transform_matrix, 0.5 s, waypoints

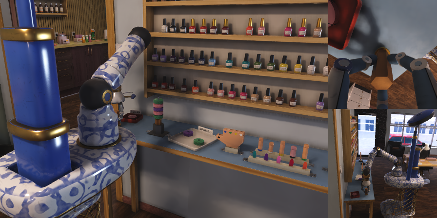R 460 280 52, 0 -1 -100, -98 -21 0, 21, tips 0 -19 145, 16 9 145, -17 10 145. Base. Camera -602 -709 563, 80 52 -31, 55 -84 0
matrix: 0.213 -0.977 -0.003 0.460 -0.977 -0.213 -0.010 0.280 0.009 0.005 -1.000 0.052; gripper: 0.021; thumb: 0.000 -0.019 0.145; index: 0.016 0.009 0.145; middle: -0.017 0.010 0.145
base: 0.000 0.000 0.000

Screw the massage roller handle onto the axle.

matrix: 0.211 -0.977 -0.004 0.476 -0.977 -0.211 -0.013 0.218 0.012 0.007 -1.000 0.132; gripper: 0.007; thumb: 0.000 0.007 0.129; index: -0.015 -0.009 0.121; middle: 0.016 -0.010 0.119
